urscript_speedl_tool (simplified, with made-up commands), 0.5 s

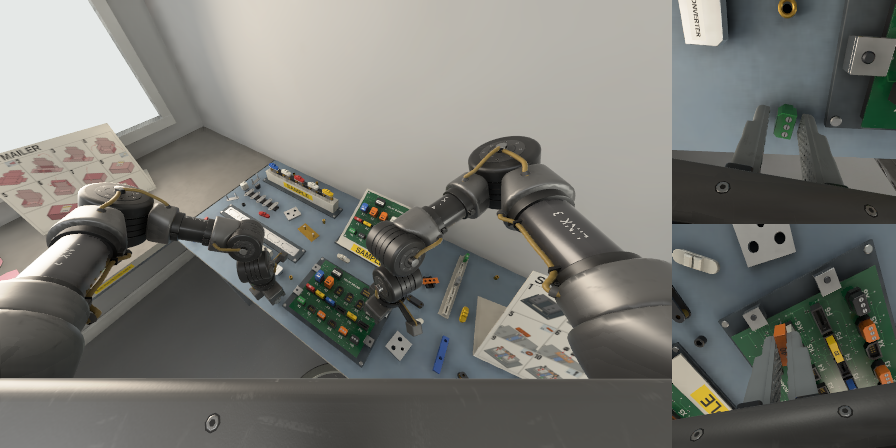R 122 622 189, 1 100 0, -75 1 -66, 8. L -202 717 264, 0 100 0, 71 0 -70, 27. Base. Head 0 52. Camera 739, 0 79 62, 100 0 0

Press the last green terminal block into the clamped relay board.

right: speedl(in_tool([-0.027, 0.062, -0.001, -0.01, 0.00, -0.37]), a=5)
right: rq_move(255)
left: speedl(in_tool([0.000, -0.001, 0.001, 0.00, 0.00, 0.00]), a=5)
left: rq_move(255)
set_base([0.000, 0.000, 0.000])
set_head([0.00, 0.00])
